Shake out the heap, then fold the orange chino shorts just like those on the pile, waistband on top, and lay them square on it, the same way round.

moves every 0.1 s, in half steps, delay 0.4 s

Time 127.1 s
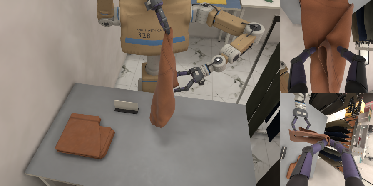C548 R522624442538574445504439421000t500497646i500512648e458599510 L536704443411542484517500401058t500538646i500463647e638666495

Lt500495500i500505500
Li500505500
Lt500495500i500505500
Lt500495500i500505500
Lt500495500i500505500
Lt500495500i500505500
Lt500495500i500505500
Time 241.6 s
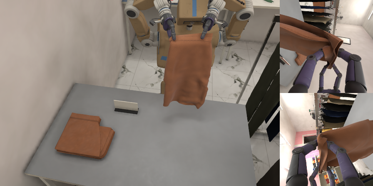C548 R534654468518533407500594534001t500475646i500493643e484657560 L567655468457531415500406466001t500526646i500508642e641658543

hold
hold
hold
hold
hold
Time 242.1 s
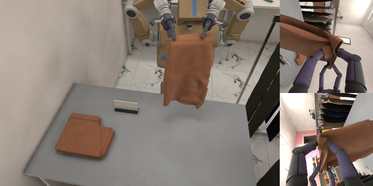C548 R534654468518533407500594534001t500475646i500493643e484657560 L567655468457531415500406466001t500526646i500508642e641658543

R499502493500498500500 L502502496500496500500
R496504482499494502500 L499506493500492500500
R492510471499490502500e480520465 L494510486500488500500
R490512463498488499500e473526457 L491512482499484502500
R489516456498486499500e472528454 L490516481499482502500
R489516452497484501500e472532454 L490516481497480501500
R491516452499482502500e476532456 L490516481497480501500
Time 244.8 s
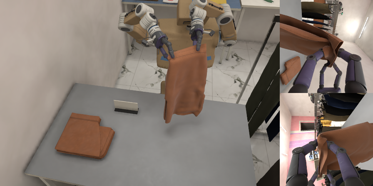C548 R529662445541532415488595530001t500475646i500493643e474670542 L560663457485528405511405470001t500526646i500508642e614664545

hold
hold
hold
hold
hold
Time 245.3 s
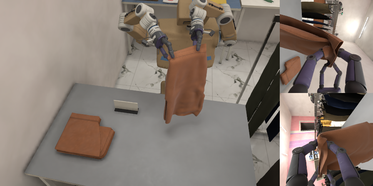C548 R529662445541532415488595530001t500475646i500493643e474670542 L560663457485528405511405470001t500526646i500508642e614664545

hold
hold
hold
hold
hold
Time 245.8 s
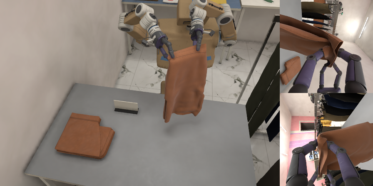C548 R529662445541532415488595530001t500475646i500493643e474670542 L560663457485528405511405470001t500526646i500508642e614664545

hold
hold
hold
hold
hold
hold
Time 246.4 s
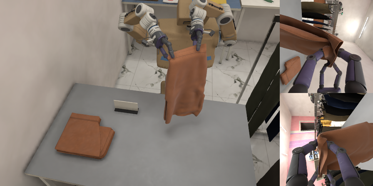C548 R529662445541532415488595530001t500475646i500493643e474670542 L560663457485528405511405470001t500526646i500508642e614664545

hold
hold
hold
hold
hold
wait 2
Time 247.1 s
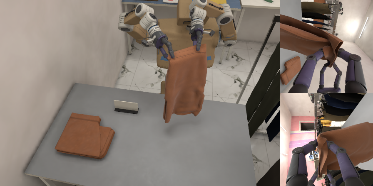C548 R529662445541532415488595530001t500475646i500493643e474670542 L560663457485528405511405470001t500526646i500508642e614664545

hold
B500497499
B500488497
B500474495
B501459492
B501448489
B500440487
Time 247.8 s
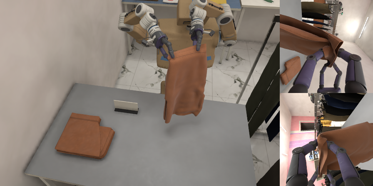C548 R529662445541532415488595530001t500475646i500493643e474670542 L560663457485528405511405470001t500526646i500508642e614664545

B500439486
B500440486
B501448488
B500458491
B500471494
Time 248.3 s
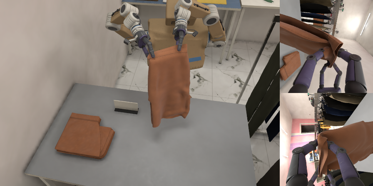C548 R503663447538532414489595531001t500475646i500493643e452670547 L535663459482528406510405469001t500526646i500508642e591665545

B500486496
B503495492
B508497481
B514494466
B520490451
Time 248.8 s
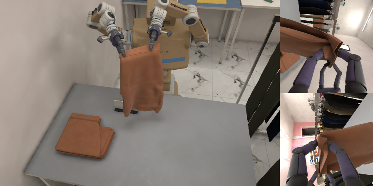C548 R473663452535532412490595531001t500475646i500493643e427670552 L505663462478529407509405469001t500526646i500508642e567664545

B524486439
B527484430
B529483426
B530483424
B530483424
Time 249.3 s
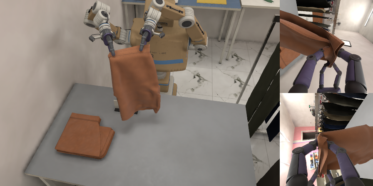C548 R459662453527533409492595532001t500475646i500493643e419670557 L491663460470528409507405468001t500526646i500508642e558665538

B527485430
B523487440
B519489451
B514492464
B508496480
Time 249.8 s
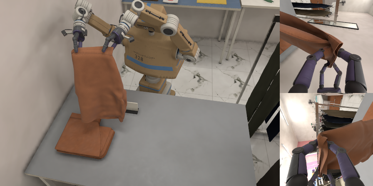C548 R415662463503532405501595532001t500475646i500493643e404670574 L448663461447528420498405468001t500526646i500508642e533664519

hold
hold
hold
hold
hold
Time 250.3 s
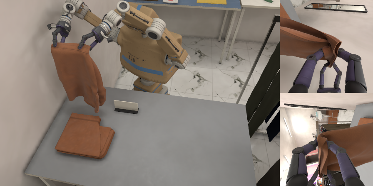C548 R390662475488532406506595532001t500475646i500493643e398670586 L423663468436528429493405468001t500526646i500508642e517664511

R502498501500500500500 L503498499500500500500
hold
hold
hold
hold
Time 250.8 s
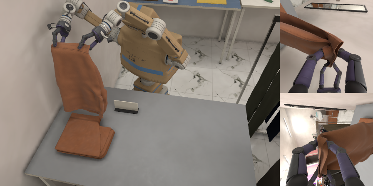C548 R390662474488532406506595532001t500475646i500493643e398670586 L423663468436528429493405468001t500526646i500508642e516664511

R503498499
hold
L506498501
hold
hold
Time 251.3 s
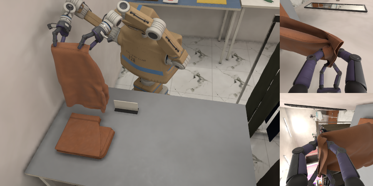C548 R391662475488532406506595532001t500475646i500493643e398670586 L423663468435528429493405468001t500526646i500508642e516664511

hold
hold
hold
hold
hold
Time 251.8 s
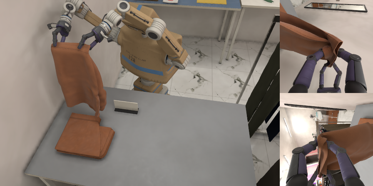C548 R391662475488532406506595532001t500475646i500493643e398670586 L423663468435528429493405468001t500526646i500508642e516664512

hold
hold
hold
hold
hold
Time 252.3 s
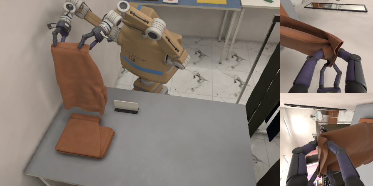C548 R391662475488532406506595532001t500475646i500493643e398670586 L423663468435528429493405468001t500526646i500508642e516664512

hold
hold
hold
hold
hold
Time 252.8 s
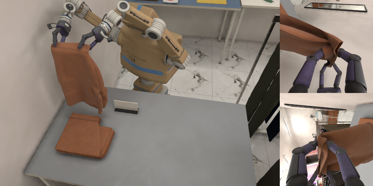C548 R391662475488532406506595532001t500475646i500493643e398670586 L423663468435528429493405468001t500526646i500508642e516664512

hold
hold
hold
hold
hold
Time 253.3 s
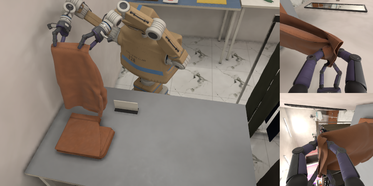C548 R391662475488532406506595532001t500475646i500493643e398670586 L423663468435528429493405468001t500526646i500508642e516664512

hold
hold
hold
hold
hold
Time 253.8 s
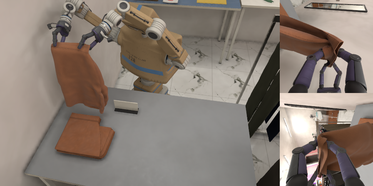C548 R391662475488532406506595532001t500475646i500493643e398670586 L423663468435528429493405468001t500526646i500508642e516664512

hold
hold
hold
hold
hold
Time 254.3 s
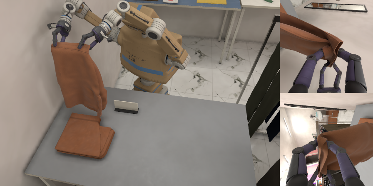C548 R391662475488532406506595532001t500475646i500493643e398670586 L423663468435528429493405468001t500526646i500508642e516664512

hold
hold
hold
hold
hold
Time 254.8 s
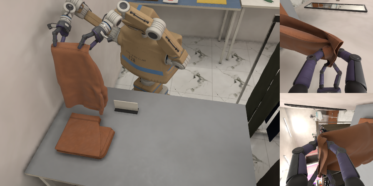C548 R391662475488532406506595532001t500475646i500493643e398670586 L423663468435528429493405468001t500526646i500508642e516664512

hold
hold
hold
hold
hold
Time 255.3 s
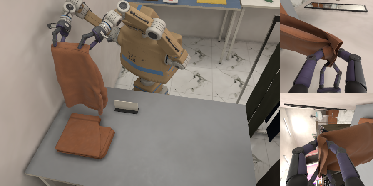C548 R391662475488532406506595532001t500475646i500493643e398670586 L423663468435528429493405468001t500526646i500508642e516664512

hold
hold
hold
hold
hold
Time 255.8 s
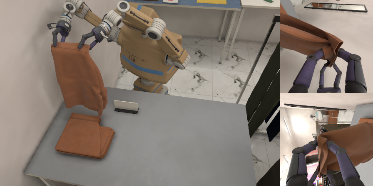C548 R391662475488532406506595532001t500475646i500493643e398670586 L423663468435528429493405468001t500526646i500508642e516664512

hold
hold
hold
hold
hold
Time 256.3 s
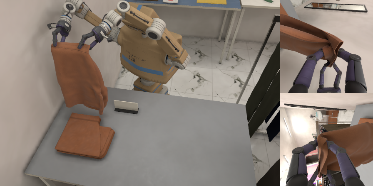C548 R391662475488532406506595532001t500475646i500493643e398670586 L423663468435528429493405468001t500526646i500508642e516664512

hold
hold
R504504502503500499500 L506506501503500499500
R504512505508500497500 L507512504507500499500
R505520507513500498500 L505520507513500498500
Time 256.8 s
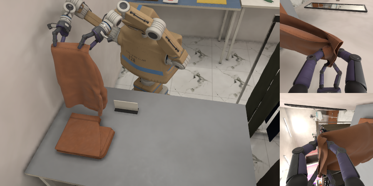C548 R391662475488532406506595532001t500475646i500493643e398670586 L423663468435528429493405468001t500526646i500508642e516664512

R504526509515502497500 L506526510517500498500
R502532513519502494500 L505532512520500497500
R504532513519500494500 L507534513521500495500e494504503
R505532512521500495500 L507532513521500495500e496502507
R505534512521500495500 L507532513521500495500e498500504
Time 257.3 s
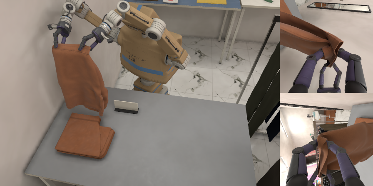C548 R391665476488538408507592538001t500475646i500493643e398669585 L423666469436533431492407463001t500526646i500508642e516665511

R505534512521502495500 L508534511521500495500
R504534513521500495500 L508534511521500495500
R504534513522500496500 L507534513521500495500e497504496
R505532512521500495500 L507532513520500497500e499498497
R505530512520502497500 L507530513520500497500e501500494
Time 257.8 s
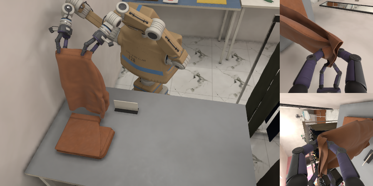C548 R391675479490554416511584553001t500475646i500493643e401668583 L423675472437547438489416447001t500526646i500508642e516665512

R503530511518500496500 L506530510518500496500e497502492
R503524508514500498500 L505524507515500497500
R503516506510500498500 L506516505510500498500
R504506505507500499500 L507506504507500499500
hold
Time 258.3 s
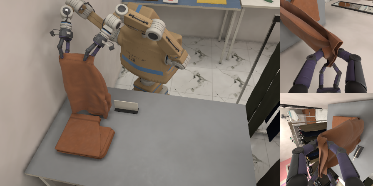C548 R391684482492568427514573567001t500475646i500493643e406666579 L424685475439560448486427433001t500526646i500508642e516665510

R504498502
hold
L504498502
hold
hold
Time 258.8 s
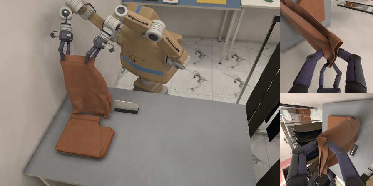C548 R392688483494573432515568572001t500475646i500493643e408666576 L424688476440564452485432428001t500526646i500508642e516665509

hold
hold
hold
hold
hold
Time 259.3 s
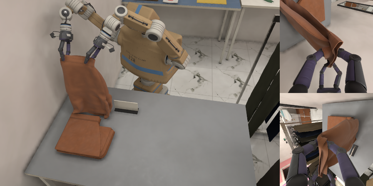C548 R392688483493573432515568572001t500475646i500493643e408666576 L424688476440564452485432428001t500526646i500508642e516665509

hold
hold
hold
hold
hold
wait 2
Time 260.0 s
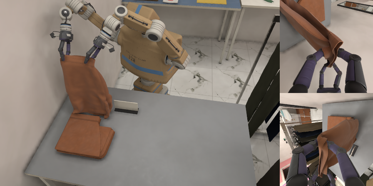C548 R392688483493573432515568572001t500475646i500493643e408666576 L424688476440564452485432428001t500526646i500508642e516665509

B503501500
B510504500
B520507500
B530511500
B536513500
B537514500
B535513500
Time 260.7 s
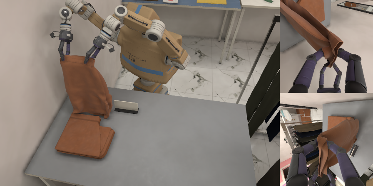C548 R391687482493573432515568571001t500475646i500493643e408666574 L424688476440564452485432428001t500526646i500508642e515665507

B529511500
B520507500
hold
hold
hold
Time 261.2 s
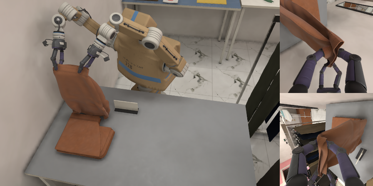C548 R386688464493573432515568572001t500475646i500493643e403666557 L418689457440564452485432428001t500526646i500508642e510665490

hold
hold
hold
hold
hold
